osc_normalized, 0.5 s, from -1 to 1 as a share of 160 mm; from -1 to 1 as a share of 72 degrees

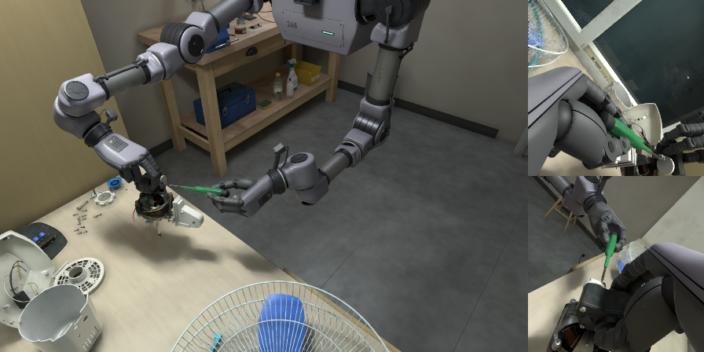R 630 -72 253, -5 19 -98, -32 93 20, 37, tips 16 16 124, 22 66 126, 5 69 125, -12 43 55, -28 40 51. L 540 71 239, 50 -87 -5, -85 -50 17, 4, tips 15 -35 124, 21 -59 126, 5 -49 123, -12 -43 56, -28 -41 50. Base. Camera 889 581 797, -54 -53 -65, -67 74 -4

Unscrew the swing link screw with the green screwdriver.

[0.000, 0.000, 0.000, 0.000, 0.000, 0.000, 0.54, 0.000, 0.000, 0.000, 0.000, 0.000, 0.000, 0.000, 0.000, 0.000, 0.000, 0.000, 0.000, 0.000, 0.000, 0.000, 0.000, 0.000, 0.000, 0.000, 0.000, 0.000, 1.00, 0.000, 0.000, 0.000, 0.000, 0.000, 0.000, 0.000, 0.000, 0.000, 0.000, 0.000, 0.000, 0.000, 0.000, 0.000, 0.000, 0.000, 0.000]
